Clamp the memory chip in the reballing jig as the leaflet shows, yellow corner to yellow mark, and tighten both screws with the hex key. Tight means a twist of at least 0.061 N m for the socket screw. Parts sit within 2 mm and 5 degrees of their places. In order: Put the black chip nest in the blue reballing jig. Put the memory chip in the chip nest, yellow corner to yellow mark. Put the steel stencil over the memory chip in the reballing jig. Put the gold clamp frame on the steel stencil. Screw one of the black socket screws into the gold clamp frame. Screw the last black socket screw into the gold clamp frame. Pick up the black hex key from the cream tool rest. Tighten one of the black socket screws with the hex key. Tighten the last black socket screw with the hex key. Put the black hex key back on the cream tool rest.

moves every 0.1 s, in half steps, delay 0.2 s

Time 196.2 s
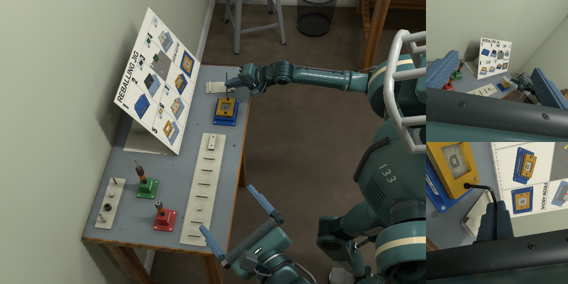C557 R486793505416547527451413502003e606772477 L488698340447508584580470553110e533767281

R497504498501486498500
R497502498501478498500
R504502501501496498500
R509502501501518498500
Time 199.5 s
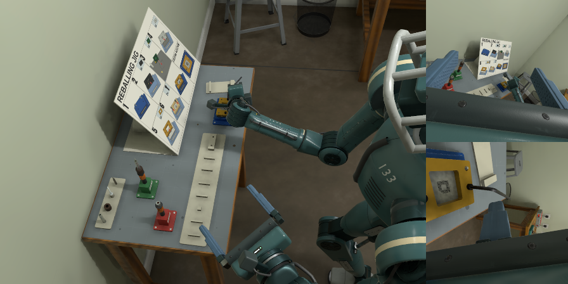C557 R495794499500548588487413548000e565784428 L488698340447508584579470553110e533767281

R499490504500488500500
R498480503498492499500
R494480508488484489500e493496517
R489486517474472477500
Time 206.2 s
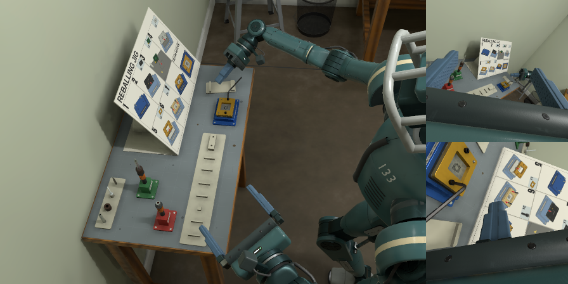C557 R479785501433548443472413460000e575758486 L487698340447508584579470553110e533767281

R530504499490556493500
R531504497489558495500
R531504497488558497500
R528502498487556498520
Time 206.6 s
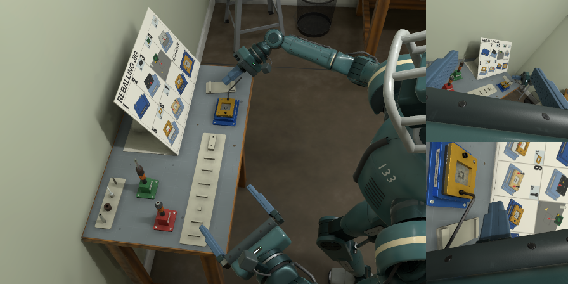C557 R485786501419550468455413478000e596765485 L488698340447508584580470553110e533767281

R523502499487544501500
R517502500492534502500
R514502500493530500500
R516502499493528500500
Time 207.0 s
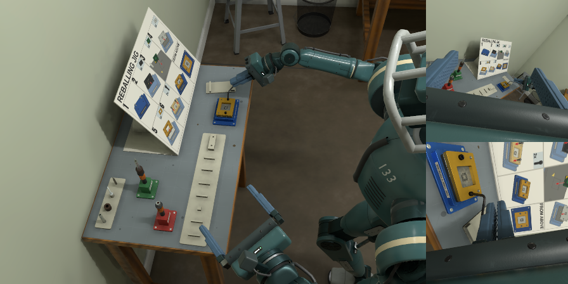C557 R492786500413549500451413507013e612770479 L488698340447508584580470553110e533767281

R516504499494528501500
R513504502493530503500
R513504502493530503500
R513504502494528501500
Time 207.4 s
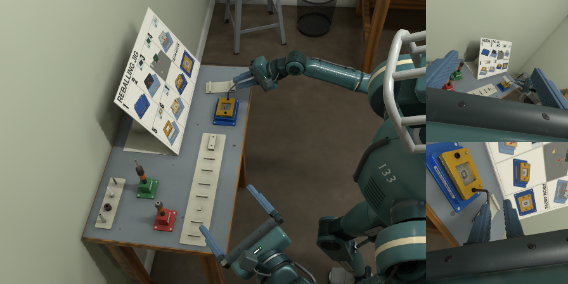C557 R495787500414549515454414520020e612776471 L488698340447508584580470553110e533767281

R507512505494530501500
R497522508495530504500
R489526509496520502500
R484524509
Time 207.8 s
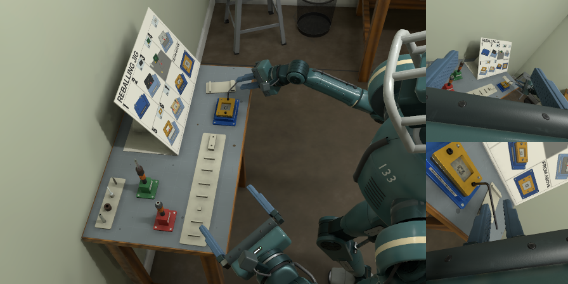C557 R497789501420549534463414535020e607786455 L488698340447508584579470553110e533767281

R489512505
R496504502
R500500500
hold
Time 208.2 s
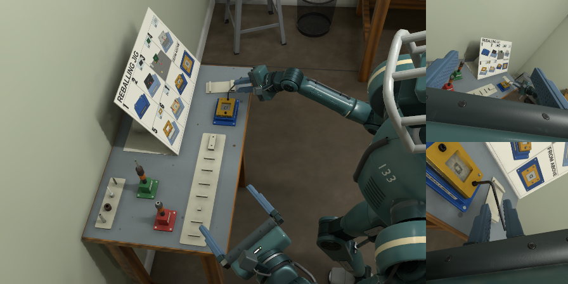C557 R495793502422549538465414538020e604787453 L488698340447508584579470553110e533767281

hold
R491506506501500498490
R482510512502500494500
R482510512
R488508507
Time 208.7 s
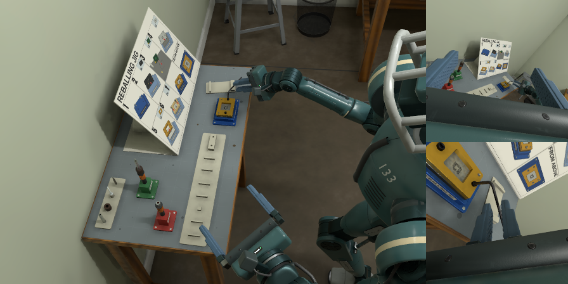C557 R493794504423550538464415538010e602786454 L488698340447508584579470553110e533767281

R493506503
hold
R500500500
R500498500500502500490
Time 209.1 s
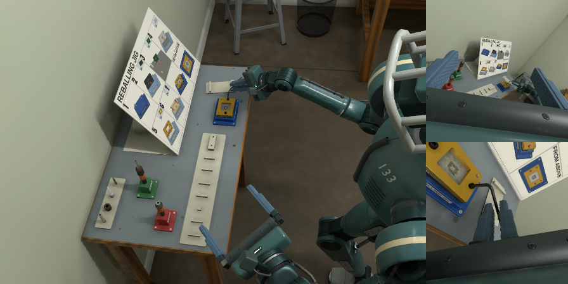C557 R491795505423551538463415538010e600786455 L488698340447508584579470553110e533767281

hold
R500500500
hold
hold
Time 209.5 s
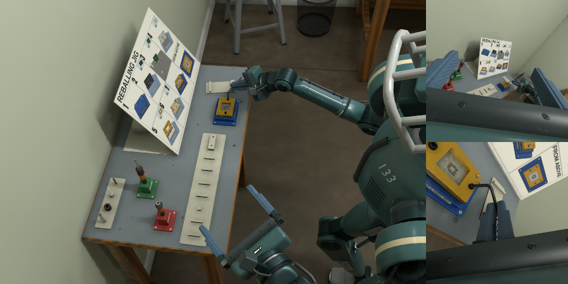C557 R491795505423551539463415538003e600786454 L488698340447508584579470553110e533767281

hold
R500500500503500499500
R499498497508500496500
R499494497513500492500
R498494496516500491500
R498494496516500491500
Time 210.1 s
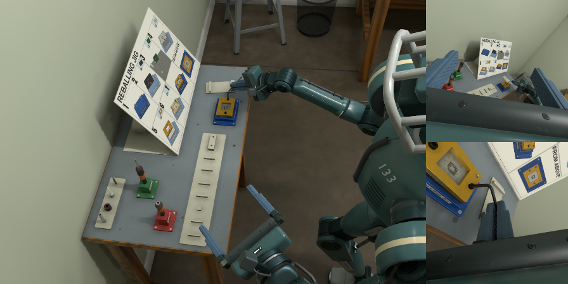C557 R491795504424551541462414535003e600787454 L488698340447508584579470553110e533767281

hold
hold
hold
R501500498500506500500
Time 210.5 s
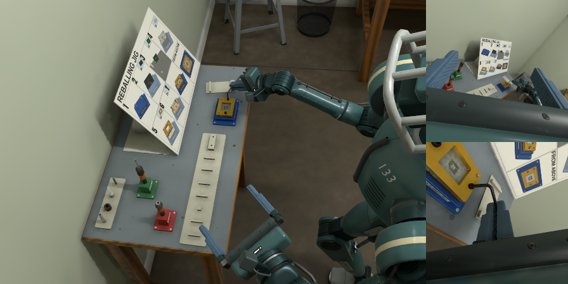C557 R491794504427551546457414527003e598787453 L488698340447508584579470553110e533767281

R504500498501512498500
R505500496500518500500e484510470
R507500497500522500500
R506500495500524500500
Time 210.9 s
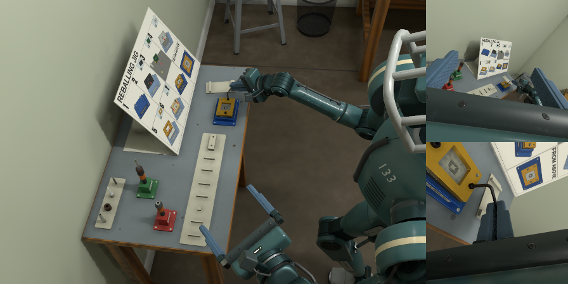C557 R491794503429551549458414529003e597788450 L488698340447508584579470553110e533767281

R506500495500524500500
R505502496498520499500
R505502496497516501500
hold
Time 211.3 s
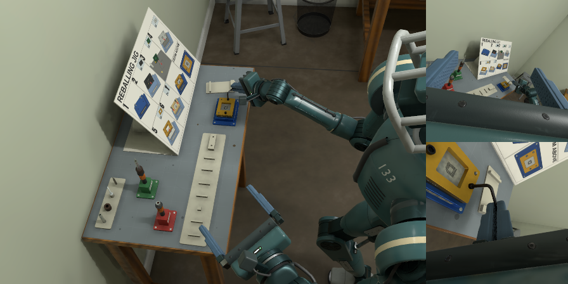C557 R492794503440550562464413535003e590790439 L487698340447508584579470553110e533767281

R505502496496506502500
hold
R502500497
hold
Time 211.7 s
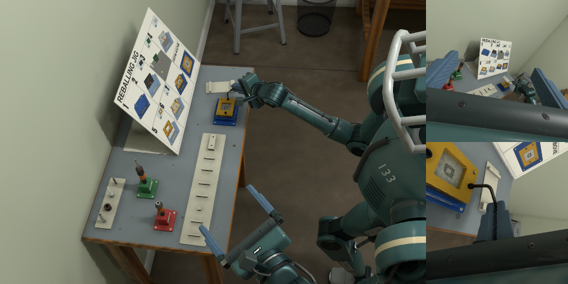C557 R493794502443550565466413537003e589790437 L487698340447508584579470553110e533767281

hold
R503502495499508502500
R506502495499514502500
R507502493496520502500
